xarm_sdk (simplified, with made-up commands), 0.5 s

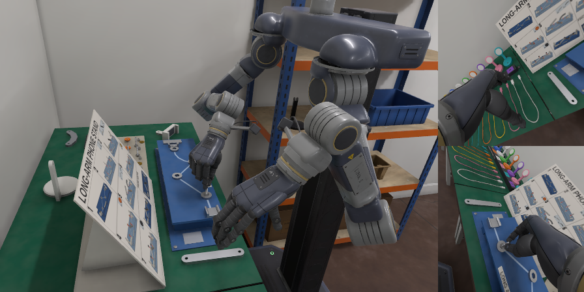R 339 82 92, 6 6 -100, 71 70 8, 0, tips 14 38 125, 16 55 127, 6 44 68, -10 41 61, -21 40 55. L 337 399 207, 0 0 -100, -100 0 0, 96, tips 15 12 123, 21 -106 124, 4 -106 125, -13 -107 122, -28 -104 102. Base. Camera 528 809 613, -25 -85 -47, -97 25 6
right.set_servo_cartesian([339.3, 81.9, 92.1, 175.3, -0.2, 134.5])
right.set_gripper_position(0)
right.move_thumb(14.4, 37.5, 125.3)
right.move_index(16.0, 55.5, 126.5)
right.move_middle(6.3, 43.7, 68.3)
right.move_ring(-9.6, 41.4, 60.7)
right.move_little(-21.2, 40.2, 55.0)
left.set_servo_cartesian([337.4, 398.7, 207.0, 179.9, 0.1, -89.9])
left.set_gripper_position(850)
left.move_thumb(15.1, 12.0, 123.1)
left.move_index(21.1, -105.7, 124.2)
left.move_middle(4.0, -106.2, 125.3)
left.move_ring(-12.5, -106.9, 121.5)
left.move_little(-28.1, -104.4, 102.2)
base.move(0.0, 0.0, 0.0)

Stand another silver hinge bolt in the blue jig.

right.set_servo_cartesian([339.8, 81.7, 92.3, 175.3, -0.2, 134.4])
right.set_gripper_position(92)
right.move_thumb(14.5, 28.1, 124.0)
right.move_index(15.1, 65.6, 125.3)
right.move_middle(6.3, 42.7, 71.4)
right.move_ring(-9.6, 41.4, 62.7)
right.move_little(-21.2, 40.2, 57.0)
left.set_servo_cartesian([337.5, 398.9, 206.9, 179.8, 0.1, -89.9])
base.move(0.0, 0.2, 0.0)
